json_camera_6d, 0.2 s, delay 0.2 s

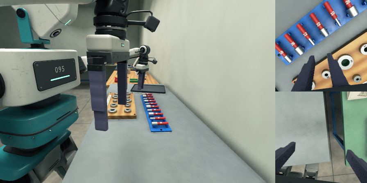R -58 45 338, -2 96 29, -19 28 -94, 128. L 21 -29 984, -10 95 31, -40 25 -88, 31. Base. Camera 367, 2 -96 -29
{"right": {"position": [-0.058, 0.045, 0.338], "rotation": [0.981, 0.073, -0.177, -0.191, 0.278, -0.942], "gripper": 0.128}, "left": {"position": [0.021, -0.029, 0.984], "rotation": [0.911, 0.209, -0.356, -0.402, 0.246, -0.882], "gripper": 0.031}, "base": [0.000, 0.000, 0.000]}

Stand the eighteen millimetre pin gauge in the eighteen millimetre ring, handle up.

{"right": {"position": [-0.058, 0.045, 0.338], "rotation": [0.981, 0.073, -0.177, -0.191, 0.277, -0.942], "gripper": 0.128}, "left": {"position": [0.063, -0.033, 1.062], "rotation": [0.986, 0.159, -0.059, -0.102, 0.277, -0.955], "gripper": 0.031}, "base": [0.000, 0.000, 0.000]}
